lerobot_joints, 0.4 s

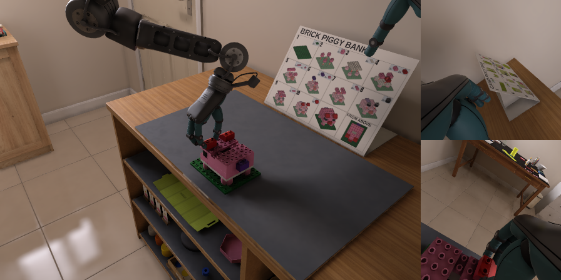R joints -39 16 -42 116 -39 -102 140, 103 -168 109, 4 5 -100, -5 -100 -5, 26, tips 15 25 124, 24 65 126, 6 66 125, -10 42 56. L joints 66 21 -81 115 32 -98 85, 459 -29 406, 0 0 -100, -100 0 0, 96, tips 15 12 123, 21 -106 124, 4 -106 125, -13 -107 122. Torso joints 605. Base. Camera 680 -590 614, -66 49 -58, 60 80 -1
{"right_j1.pos": -39.0, "right_j2.pos": 16.2, "right_j3.pos": -42.0, "right_j4.pos": 115.9, "right_j5.pos": -39.1, "right_j6.pos": -101.9, "right_j7.pos": 139.8, "right_grip.pos": 27, "right_thumb_x.pos": 15.0, "right_thumb_y.pos": 24.7, "right_thumb_z.pos": 124.3, "right_index_x.pos": 23.9, "right_index_y.pos": 64.9, "right_index_z.pos": 125.9, "right_middle_x.pos": 5.8, "right_middle_y.pos": 66.2, "right_middle_z.pos": 124.7, "right_ring_x.pos": -9.9, "right_ring_y.pos": 42.5, "right_ring_z.pos": 55.6, "left_j1.pos": 66.0, "left_j2.pos": 20.8, "left_j3.pos": -80.8, "left_j4.pos": 114.8, "left_j5.pos": 32.3, "left_j6.pos": -97.8, "left_j7.pos": 84.8, "left_grip.pos": 100, "left_thumb_x.pos": 15.1, "left_thumb_y.pos": 12.0, "left_thumb_z.pos": 123.1, "left_index_x.pos": 21.1, "left_index_y.pos": -105.7, "left_index_z.pos": 124.2, "left_middle_x.pos": 4.0, "left_middle_y.pos": -106.2, "left_middle_z.pos": 125.3, "left_ring_x.pos": -12.5, "left_ring_y.pos": -106.9, "left_ring_z.pos": 121.6, "t1.pos": 604.6, "forward.pos": 0.0, "left.pos": 0.0, "turn_left.pos": 0.0}

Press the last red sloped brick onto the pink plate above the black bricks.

{"right_j1.pos": -38.7, "right_j2.pos": 15.9, "right_j3.pos": -41.7, "right_j4.pos": 114.1, "right_j5.pos": -38.9, "right_j6.pos": -100.8, "right_j7.pos": 140.4, "right_grip.pos": 12, "right_thumb_x.pos": 19.7, "right_thumb_y.pos": 52.8, "right_thumb_z.pos": 115.2, "right_index_x.pos": 21.5, "right_index_y.pos": 48.7, "right_index_z.pos": 120.6, "right_middle_x.pos": 5.8, "right_middle_y.pos": 54.6, "right_middle_z.pos": 120.0, "right_ring_x.pos": -9.9, "right_ring_y.pos": 43.2, "right_ring_z.pos": 55.6, "left_j1.pos": 66.1, "left_j2.pos": 20.8, "left_j3.pos": -80.8, "left_j4.pos": 114.8, "left_j5.pos": 32.3, "left_j6.pos": -97.8, "left_j7.pos": 84.8, "left_grip.pos": 100, "left_thumb_x.pos": 15.1, "left_thumb_y.pos": 12.0, "left_thumb_z.pos": 123.1, "left_index_x.pos": 21.1, "left_index_y.pos": -105.7, "left_index_z.pos": 124.2, "left_middle_x.pos": 4.0, "left_middle_y.pos": -106.2, "left_middle_z.pos": 125.3, "left_ring_x.pos": -12.5, "left_ring_y.pos": -106.9, "left_ring_z.pos": 121.6, "t1.pos": 604.4, "forward.pos": -0.1, "left.pos": 0.0, "turn_left.pos": 0.0}
